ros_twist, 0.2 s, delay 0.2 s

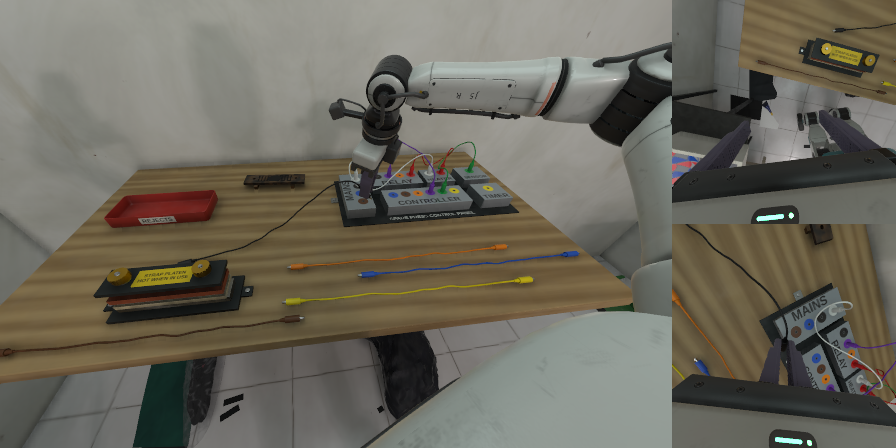R 543 -343 111, 29 -12 -95, 52 -82 26, 12. L 410 326 287, 0 0 -100, 0 -100 0, 128. Base. Head -29 42. Camera 144 -40 439, 66 -36 -66, -48 -88 0

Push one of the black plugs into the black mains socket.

right_twist: {linear: {x: 0.072, y: -0.057, z: 0.013}, angular: {x: 0.36, y: -0.54, z: -0.37}}
right_gripper: {position: 0.000}
left_twist: {linear: {x: 0.000, y: 0.000, z: 0.000}, angular: {x: 0.00, y: 0.00, z: 0.00}}
left_gripper: {position: 0.128}
cmd_vel: {linear: {x: 0.000, y: 0.000}, angular: {z: 0.00}}
head: {pan: 0.00, tilt: 0.00}
